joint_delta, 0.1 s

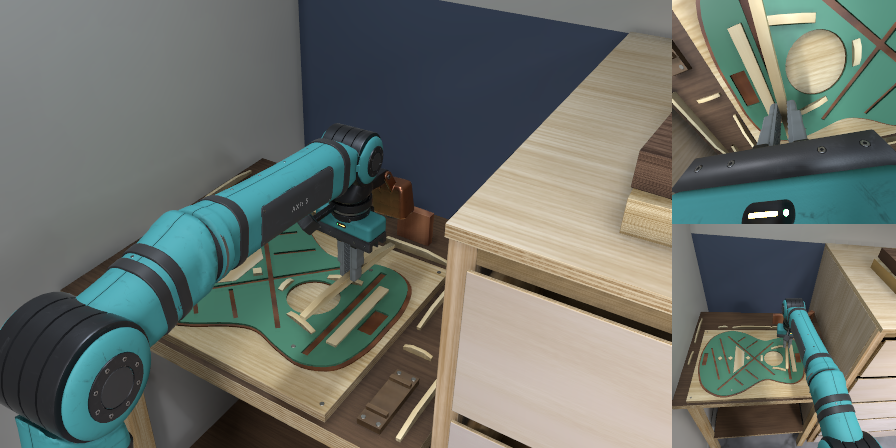R joints 17 4 94 0 81 9, 672 -180 67, 1 0 -100, 43 90 0, 11. Camera -284 -397 822, 80 20 -56, 23 -97 -2

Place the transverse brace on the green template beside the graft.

R507479555501468444489
